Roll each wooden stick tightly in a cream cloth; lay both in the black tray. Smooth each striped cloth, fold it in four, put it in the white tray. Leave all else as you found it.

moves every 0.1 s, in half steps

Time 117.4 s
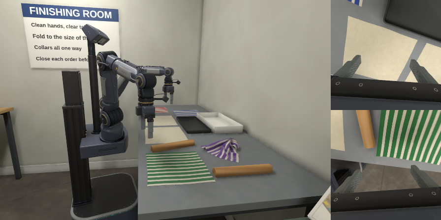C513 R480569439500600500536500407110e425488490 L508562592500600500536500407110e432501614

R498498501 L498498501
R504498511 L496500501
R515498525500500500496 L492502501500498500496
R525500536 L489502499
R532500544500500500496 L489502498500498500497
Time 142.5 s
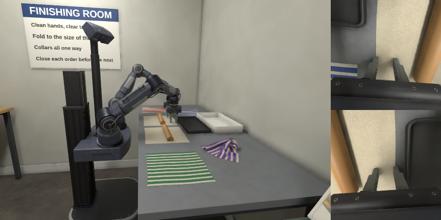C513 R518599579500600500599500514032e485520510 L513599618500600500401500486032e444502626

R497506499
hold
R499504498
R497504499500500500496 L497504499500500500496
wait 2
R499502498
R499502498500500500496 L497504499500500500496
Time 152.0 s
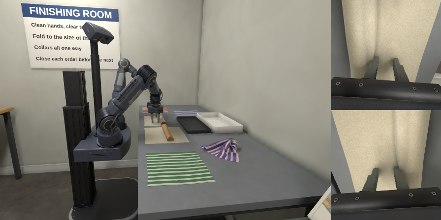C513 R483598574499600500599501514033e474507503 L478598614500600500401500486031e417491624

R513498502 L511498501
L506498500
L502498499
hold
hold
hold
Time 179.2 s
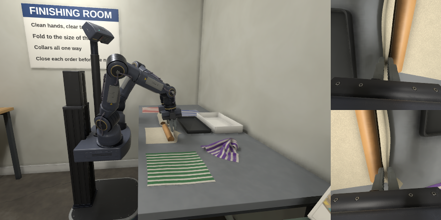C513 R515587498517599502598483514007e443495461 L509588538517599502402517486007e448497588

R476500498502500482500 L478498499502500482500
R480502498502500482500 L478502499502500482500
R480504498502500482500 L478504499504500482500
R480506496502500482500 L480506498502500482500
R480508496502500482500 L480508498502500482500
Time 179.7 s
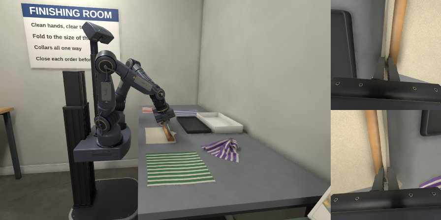C513 R508588497534594505593465514007e430491463 L503588537534594505407535487007e440493586

R485508499503500484500 L483508499503500484500
R487506500502500487500 L485508501502500487500
R489506499502500489500 L490508501501500489495
R490504501501500491500 L492504501501500491500
R494502500500500494500
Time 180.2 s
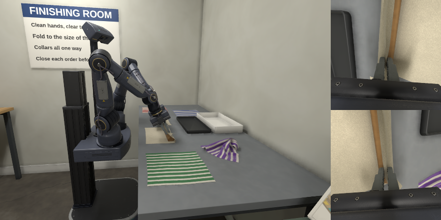C513 R505591497545589506588454513007e424490465 L500591536545589507412546488005e435491582

L496500501
L498500501499500498500
hold
hold
hold
R494498502500500500505 L496498501500500500510
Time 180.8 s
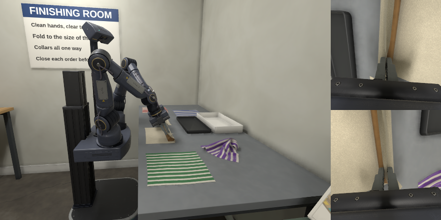C513 R505591497546588506587453513007e424490465 L500591536546588507413547488002e435491582

R492498503500500500511 L494498500500500500516
R492498501 L491498499
R492500501500500500517 L491498499500500500523
R492500501 L492500501
R492500501500500500506 L492502501500500500511
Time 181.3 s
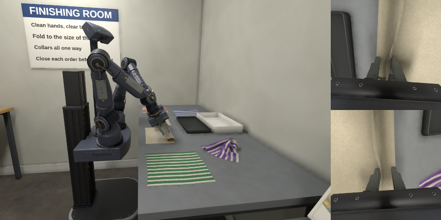C513 R504591497546588507588453513024e422490465 L498591536546588507412547488025e434491582

R492500501 L492502501
R491502499500500500503 L490502501500500500503
R491502499 L492502501
R492502501 L494502500
hold
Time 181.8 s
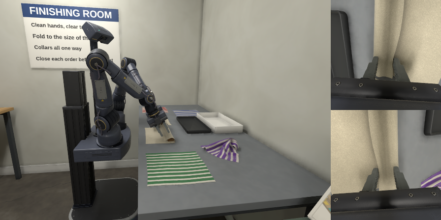C513 R502592496546588507588453513033e421489466 L497592536546588507412547488034e434491581

hold
L498498501
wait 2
R489500499501500502500 L491500499499500503500
R481502500500500506500 L482502498498500507500
R476504498497500510500 L476504498498500511500
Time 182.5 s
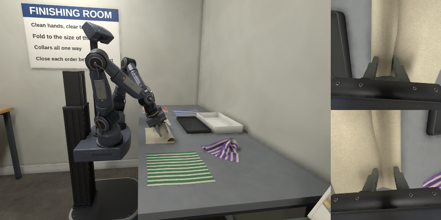C513 R500592496544590507589455513033e420489466 L495592535544590506411544487034e434491582

R473506496496500514500 L474506498498500513500
R467508496498502518500 L470506498497500516500
R467508496498502520500 L467508496496500520500
R467508496496500525500 L465508497496500527500
R463508496495500529500 L463510496495500529500
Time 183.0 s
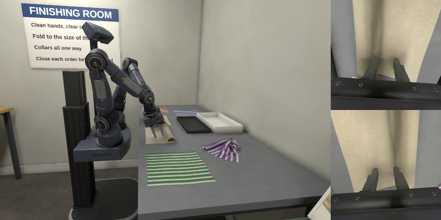C513 R492594495528596504595472513033e421489466 L487594534527596504405528486034e437491585

R456508494495500534500 L456508496494500532500
R451506493496500533500 L451506493496500531500
R456504496496500525500 L458506493496500527500
R463506498498500518500 L465506495498500518500
R476508498499500511500 L477506500498500511500
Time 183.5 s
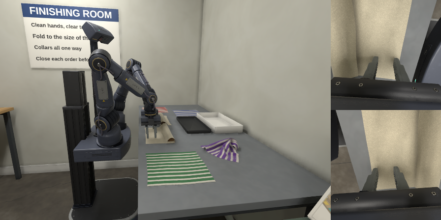C513 R481597494503600500599497514033e424490465 L476596533503600500401503486034e442493588

R487508498499500504500 L485508501
R494504500 L492506501
R496500501
hold
hold
R498500501 L499500503
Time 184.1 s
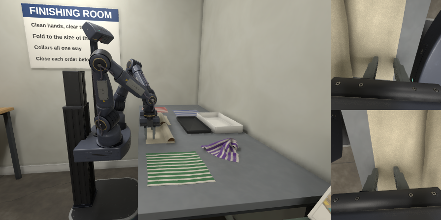C513 R479598493501600500599499514033e425490464 L474598533500600500401500486034e442494588

R498504501 L498506501
R498510501 L498512501
R498508501 L498510501
R498506501500500500496 L499508503500500500496
L501506502
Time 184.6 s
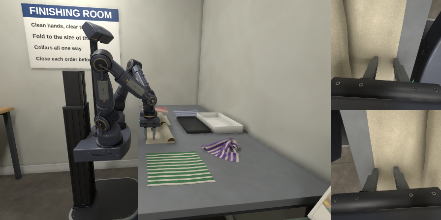C513 R479599493501600500599499514033e426490464 L474599533500600500401500486034e443494588

R501504502500500500492 L503504501500500500492
R503502501 L503502503
R504502501500500500496 L503502503500500500490
L503502503500500500497
R503502501499500498497 L503502503500500500495
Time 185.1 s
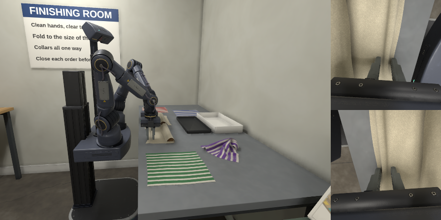C513 R480599493500600500599500514019e427491464 L475599533500600500401500486019e443494588

R503502503 L503502503
R503502503500500500496 L503502501500500500497
R504500501 L503504501
R503502501500500500497 L503502501500500500496
R503502501 L503502503
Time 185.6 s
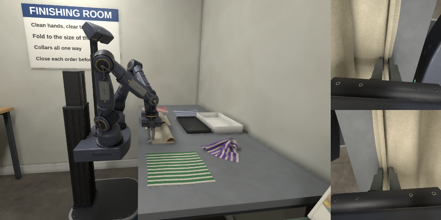C513 R481599493500600500599500514012e428491463 L476599533500600500401500486012e444495588

R503502501500500500496 L503502503500500500496
R505502502 L505504502
R505502502 L505502502
hold
L501504502
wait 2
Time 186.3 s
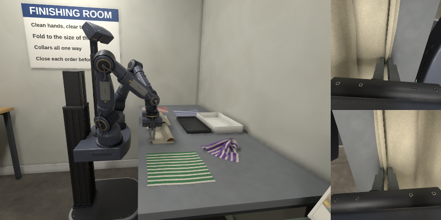C513 R483599494500600500599500514007e430491463 L477599533500600500401500486008e445495588

hold
L498502501
R500500500
hold
hold
R498502501
L499504503
hold
hold
L498502501
hold
hold
L499504503
hold
R498500501
L498502501
R498502501
hold
hold
L499504503
hold
hold
L498502501
hold
hold
L499504503
hold
hold
L498502501
hold
hold
L499504503
hold
hold
L498502501
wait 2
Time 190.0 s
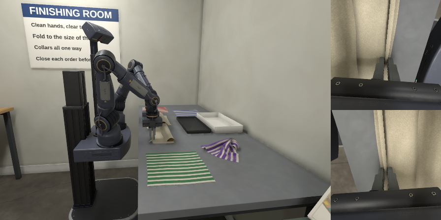C513 R483599494500600500599500514007e430491463 L478599533500600500401500486008e445495588

R498500501 L499504503
hold
R498502501
L498502501
hold
L498504501
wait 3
L499502503
hold
hold
R503494501 L501494502
R507486502 L505486502
R511478502499498498500 L510480503
